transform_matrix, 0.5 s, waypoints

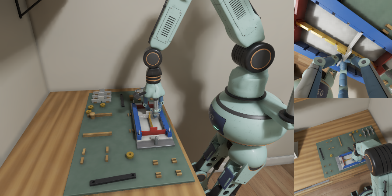R 375 -9 902, -6 5 -100, 1 -100 -5, 2, tips 0 -11 146, 5 5 145, -7 5 145. Base. Camera 524 690 1353, -14 -87 -47, -99 15 2
matrix: 0.998 0.010 -0.059 0.375 0.013 -0.999 0.050 -0.009 -0.058 -0.051 -0.997 0.902; gripper: 0.002; thumb: 0.000 -0.011 0.146; index: 0.005 0.005 0.145; middle: -0.007 0.005 0.145
base: 0.000 0.000 0.000

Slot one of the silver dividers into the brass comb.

matrix: 0.998 0.011 -0.061 0.375 0.014 -0.999 0.051 -0.014 -0.060 -0.052 -0.997 0.923; gripper: 0.007; thumb: 0.000 -0.014 0.146; index: 0.008 0.007 0.146; middle: -0.009 0.006 0.145
